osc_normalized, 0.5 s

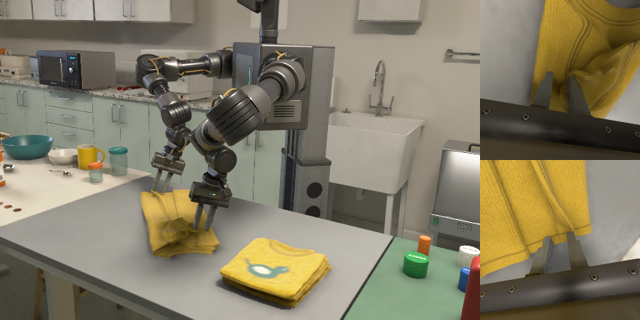R 425 -32 789, 34 0 -94, 94 0 34, 23. L 333 322 791, 25 0 -97, 97 0 25, 22. Base. Camera 542 1487 1318, -25 -93 -27, -97 25 3

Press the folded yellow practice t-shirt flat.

[-0.126, -0.001, 0.036, -0.001, 0.175, 0.000, 0.53, -0.129, -0.018, 0.031, 0.002, 0.218, 0.001, 0.52, 0.000, 0.000, 0.000]
